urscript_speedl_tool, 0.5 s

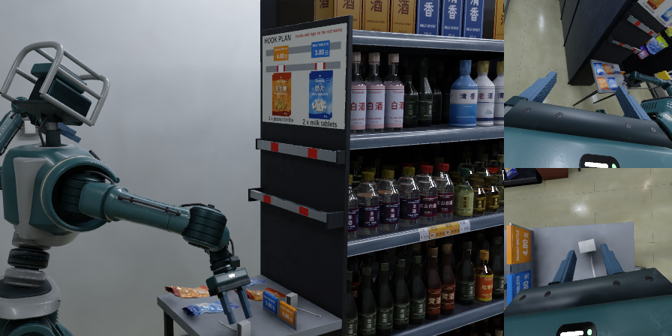R -34 599 1353, 33 86 -39, -76 -1 -65, 46. L -634 164 1911, 87 49 2, 18 -29 -94, 110. Base. Camera 649, 0 15 99, 100 0 0

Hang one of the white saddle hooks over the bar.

speedl(in_tool([0.000, 0.001, 0.013, 0.00, 0.00, 0.00]), a=5) # right
rq_move(198) # right
speedl(in_tool([0.000, 0.000, 0.000, 0.00, 0.00, 0.00]), a=5) # left
rq_move(0) # left
set_base([0.000, 0.000, 0.000])
